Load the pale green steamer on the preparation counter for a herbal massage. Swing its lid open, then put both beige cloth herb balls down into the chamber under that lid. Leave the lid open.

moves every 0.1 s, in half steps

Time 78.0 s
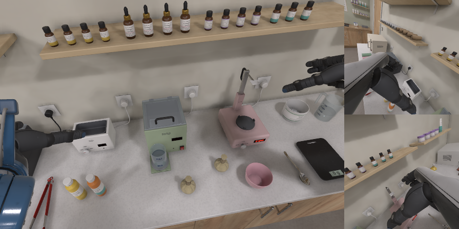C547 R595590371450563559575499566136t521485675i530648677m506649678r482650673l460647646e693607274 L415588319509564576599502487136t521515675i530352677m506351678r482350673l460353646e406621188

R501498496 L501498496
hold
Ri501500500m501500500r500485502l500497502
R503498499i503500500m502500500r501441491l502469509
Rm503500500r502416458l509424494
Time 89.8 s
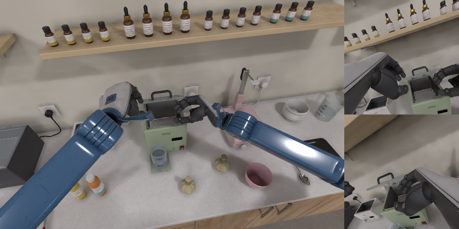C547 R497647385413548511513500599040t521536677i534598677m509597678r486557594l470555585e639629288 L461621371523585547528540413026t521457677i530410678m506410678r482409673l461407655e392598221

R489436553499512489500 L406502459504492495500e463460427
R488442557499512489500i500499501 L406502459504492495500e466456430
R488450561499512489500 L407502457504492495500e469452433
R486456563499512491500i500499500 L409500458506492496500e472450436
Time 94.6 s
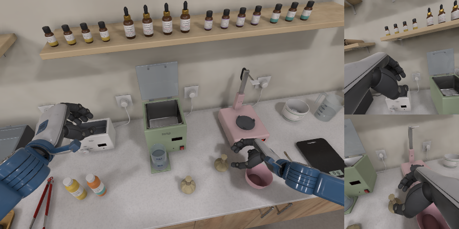C547 R561688356437575520530500595057t521527677i534606678m509606678r486557594l470555585e685628255 L419622354525579556542544421026t521457677i530410678m506410678r482409673l461407655e380577190

hold
hold
R491512501t500503500i500498500m500498500
R479526506t500506500i500495500m500495500
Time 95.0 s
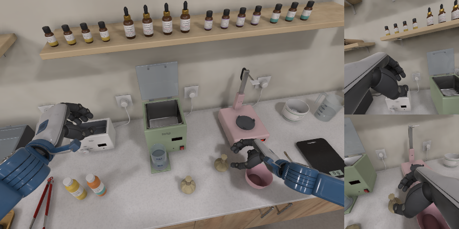C547 R560690356437575520531500595056t521528677i534606678m509606678r486557594l470555585e684629255 L419622354525579556542544421026t521457677i530410678m506410678r482409673l461407655e380576190

R472530508t500506500i500494500m500494500
R474528508t500505500i500494500m500494500
R479526506t500504500i500494500m500494500
R484522503t500504500i500494500m500494500
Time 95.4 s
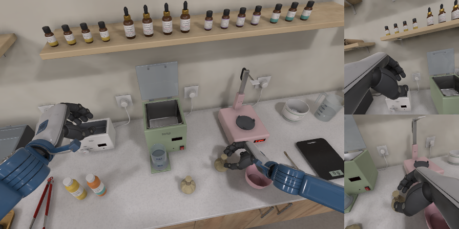C547 R554697358437575520530500595042t521534677i534598678m509598678r486557594l470555585e676633256 L419622354525579556542544421026t521457677i530410678m506410678r482409673l461407655e380577190

R491510501t500504500i500494500m500494500
Rt500504500i500494500m500494500
R503498497t500505500i500494500m500494500
Rt500505500i500494500m500494500
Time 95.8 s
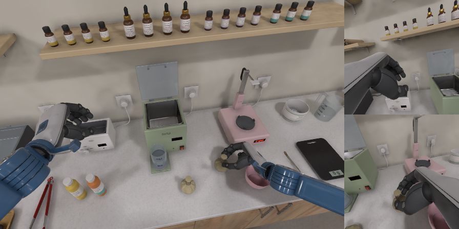C547 R552698358437575520530500595030t522539677i534590678m509591679r486557594l470555585e675635255 L419622354525579556542544421026t521457677i530410678m506410678r482409673l461407655e380576190

Rt500505500i500493500m500494500
Rt500505500i500493500m500494500
Rt500505500i500493500m500494500
Rt500505499i500493499m500494499
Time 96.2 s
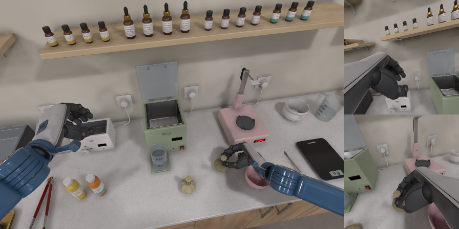C547 R552698358437575520530500595016t522545677i534582679m509583679r486557594l470555585e674635255 L419622354525579556542544421026t521457677i530410678m506410678r482409673l461407655e380576190

Rt500506499i500493499m500493499
Rt500505500i499493500m500494500
R503498499i499494500m500495500
Rt500505500i499493499m500495500
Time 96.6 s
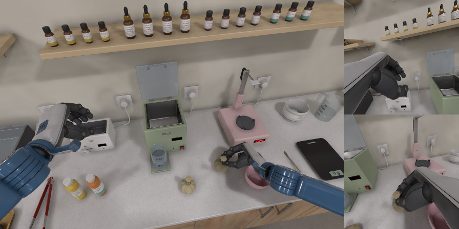C547 R552698358437575520530500595005t521549677i534576679m509576678r486557594l470555585e674635255 L419622354525579556542544421026t521457677i530410678m506410678r482409673l461407655e380576190

Rt500507500i500493499m500494500
Rt500508500
Rt500509499
Rt501509497i498494498m500496498
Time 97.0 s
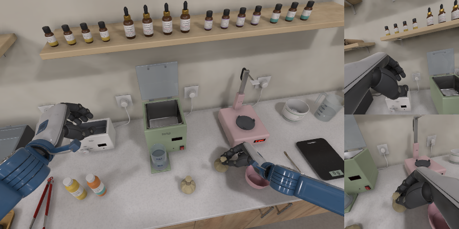C547 R552698358437575520530500595000t520552678i535573679m509571679r486557594l470555585e674635255 L419622354525579556542544421026t521457677i530410678m506410678r482409673l461407655e380577190

Rt502514495i497492497m499494496r500501496l501501497
R501498498t503519493i496489496m499491495r500500496l501501496
Rr500500496
Rt503519494r500500496l501501496
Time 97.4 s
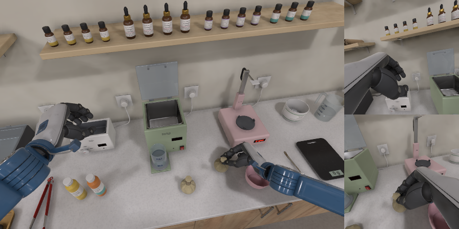C547 R552698358437575520530500595000t520554677i534571679m509570678r486557590l470556581e674635255 L419622354525579556542544421026t521457677i530410678m506410678r482409673l461407655e380577190

Rr500500496
Rr500501496l501501497
R501486498r500501496l500501497e501492515
R496464499501500498500r500501496l500501497
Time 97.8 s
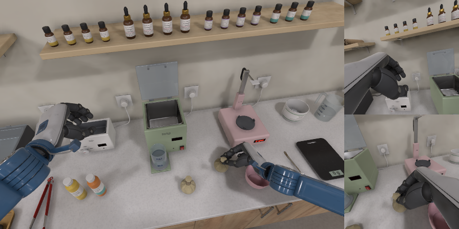C547 R552698358437575520531500595000t520554677i534571678m509570678r486558585l470558577e675634256 L419622354525579556542544421026t521457677i530410678m506410678r482409673l461407655e380576190

R484440503r499501496l500501497
R466422508503498497500r499501496l500501497
R452412512505496497500l500501497e474492546
R441412513505494497500r500502498e466492554
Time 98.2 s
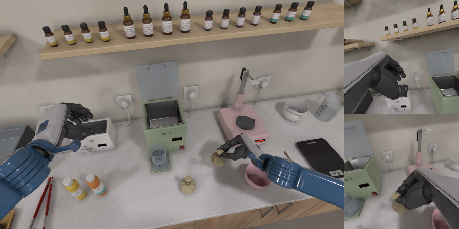C547 R545682360438576522530497595000t520554677i534571678m509570678r486559580l469559573e672633262 L419622354525579556542544421026t521457677i530410678m506410678r482409673l461407655e380576190

R437414513505496497500l500500499e455494555
R437414513508496496500r500502499e449496553
R437412513508496496500e447496554
R437414511506494496500e442494555
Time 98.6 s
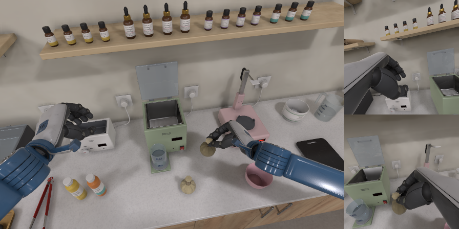C547 R531664364440577523527492596000t520554677i534571678m509570678r486561579l469559572e663632273 L419622354525579556542544421026t521457677i530410678m506410678r482409673l461407655e380577190

R437416513505494497500e438490554
R436418517507496498500e434486554
R434422523508496496500e429484557
R431424530508496496500e424480559
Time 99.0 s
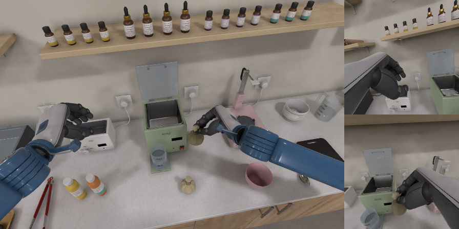C547 R516647368442577525523486596000t520554677i534571678m509570678r486561579l469559572e649629284 L419622354525579556542544421026t521457677i530410678m506410678r482409673l461407655e380576190

R429432538507496498500e422476559
R426442546508496496500e419472556
R425456551508496496500e416470551
R423468557509496497500e414470544
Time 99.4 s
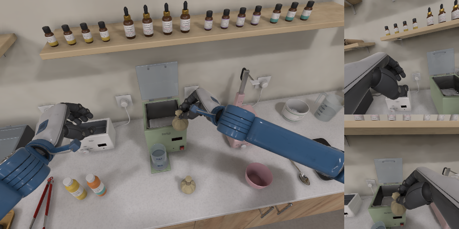C547 R499635379443578527519481596000t520554677i534571678m509570678r486561579l469559572e632623296 L419622354525579556542544421026t521457677i530410678m506410678r482409673l461407655e380576190

R423484561509496497500e414472537
R425498564509496499500e412474530
R427514563509498499500e415476523
R430526559509498499500
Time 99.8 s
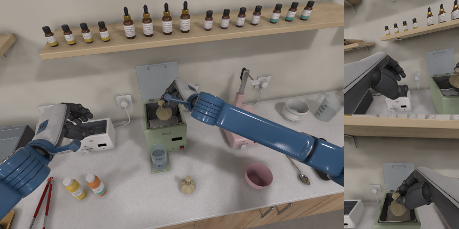C547 R482635393445578529515476596000t520554677i534571678m509570678r486561579l469559572e615617304 L419622354525579556542544421026t521457677i530410678m506410678r482409673l461407655e380576190

R445532547507498498500
R467532531506500500500
R487524515
R499512504
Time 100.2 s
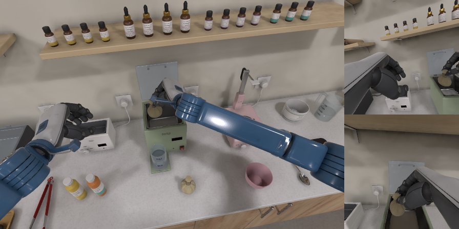C547 R472641401446578530513472595000t520554677i534571678m509570678r486561579l469559572e604615304 L419622354525579556542544421026t521457677i530410678m506410678r482409673l461407655e379576190

hold
hold
hold
hold
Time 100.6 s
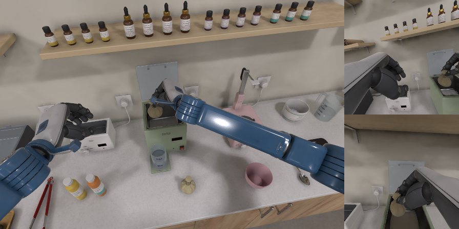C547 R472642401445578531514472595000t520554677i534571678m509570678r486561579l469559572e604616304 L419622354525579556542544421026t521457677i530410678m506410678r482409673l461407655e380576190

hold
hold
hold
hold
